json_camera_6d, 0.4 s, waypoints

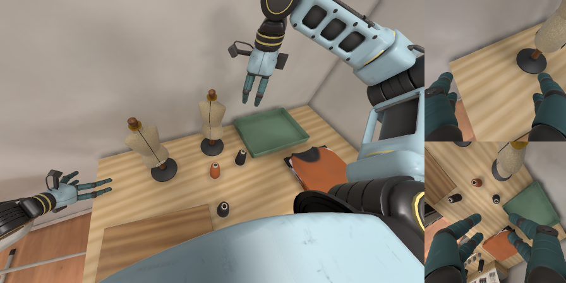R 127 -145 439, 0 57 82, 36 -77 53, 42, tips 18 -29 131, 19 29 131, -19 29 131, -19 -29 131. L -469 155 552, 14 -16 98, 98 16 -12, 112, tips 19 73 127, 19 -73 127, -19 -73 127, -19 73 127. Base. Head -19 55. Camera 729, 0 -57 -82
{"right": {"position": [0.127, -0.145, 0.439], "rotation": [-0.933, -0.296, 0.203, 0.359, -0.769, 0.530], "gripper": 0.042, "thumb": [0.018, -0.029, 0.131], "index": [0.019, 0.029, 0.131], "middle": [-0.019, 0.029, 0.131], "ring": [-0.019, -0.029, 0.131]}, "left": {"position": [-0.469, 0.155, 0.552], "rotation": [0.141, -0.973, -0.184, 0.980, 0.164, -0.117], "gripper": 0.112, "thumb": [0.019, 0.073, 0.127], "index": [0.019, -0.073, 0.127], "middle": [-0.019, -0.073, 0.127], "ring": [-0.019, 0.073, 0.127]}, "base": [0.000, 0.000, 0.000], "head": [-0.326, 0.959]}

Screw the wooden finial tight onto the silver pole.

{"right": {"position": [0.129, -0.144, 0.439], "rotation": [-0.933, -0.292, 0.209, 0.359, -0.764, 0.535], "gripper": 0.042, "thumb": [0.018, -0.029, 0.131], "index": [0.019, 0.028, 0.131], "middle": [-0.019, 0.029, 0.131], "ring": [-0.019, -0.029, 0.131]}, "left": {"position": [-0.469, 0.155, 0.553], "rotation": [0.140, -0.973, -0.184, 0.980, 0.163, -0.117], "gripper": 0.112, "thumb": [0.019, 0.074, 0.126], "index": [0.019, -0.074, 0.126], "middle": [-0.019, -0.073, 0.127], "ring": [-0.019, 0.074, 0.126]}, "base": [0.000, 0.000, 0.000], "head": [-0.326, 0.959]}
